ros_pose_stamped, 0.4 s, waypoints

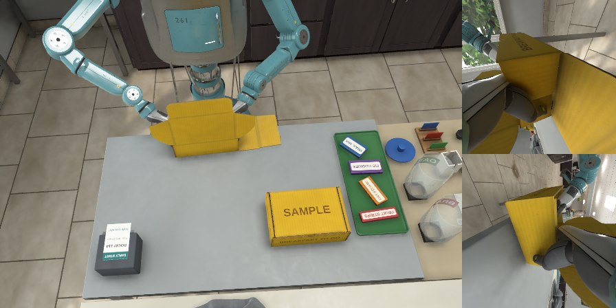R 502 -116 822, 64 4 -76, -6 100 0, 3, tips 16 51 121, 21 69 124, 4 69 124. L 484 116 806, 77 7 -63, -7 100 3, 0, tips 13 -37 123, 21 -49 125, 4 -48 125. Base. Camera 1277 122 1950, -54 -2 -84, 5 100 -5
right_pose: {position: {x: 0.5016, y: -0.1164, z: 0.8218}, orientation: {x: -0.029, y: 0.939, z: 0.010, w: 0.343}}
right_gripper: {position: 0.0034}
right_thumb: {thumb_x: 0.0156, thumb_y: 0.0505, thumb_z: 0.1211}
right_index: {index_x: 0.0207, index_y: 0.0686, index_z: 0.1242}
right_middle: {middle_x: 0.0038, middle_y: 0.0692, middle_z: 0.1235}
left_pose: {position: {x: 0.4844, y: 0.1156, z: 0.8060}, orientation: {x: -0.024, y: 0.903, z: 0.027, w: 0.429}}
left_gripper: {position: 0.0000}
left_thumb: {thumb_x: 0.0131, thumb_y: -0.0370, thumb_z: 0.1232}
left_index: {index_x: 0.0208, index_y: -0.0490, index_z: 0.1252}
left_middle: {middle_x: 0.0040, middle_y: -0.0477, middle_z: 0.1247}
base: {forward: 0.0000, left: 0.0000, turn_left: 0.000}

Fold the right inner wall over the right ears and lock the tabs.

right_pose: {position: {x: 0.5005, y: -0.1084, z: 0.8015}, orientation: {x: -0.029, y: 0.939, z: 0.011, w: 0.342}}
right_gripper: {position: 0.0000}
right_thumb: {thumb_x: 0.0168, thumb_y: 0.0601, thumb_z: 0.1169}
right_index: {index_x: 0.0210, index_y: 0.0667, index_z: 0.1241}
right_middle: {middle_x: 0.0044, middle_y: 0.0661, middle_z: 0.1239}
left_pose: {position: {x: 0.4833, y: 0.1166, z: 0.7975}, orientation: {x: -0.021, y: 0.904, z: 0.031, w: 0.426}}
left_gripper: {position: 0.0005}
left_thumb: {thumb_x: 0.0178, thumb_y: -0.0758, thumb_z: 0.1013}
left_index: {index_x: 0.0183, index_y: -0.0242, index_z: 0.1110}
left_middle: {middle_x: 0.0052, middle_y: -0.0352, middle_z: 0.1170}
base: {forward: 0.0000, left: -0.0001, turn_left: 0.000}
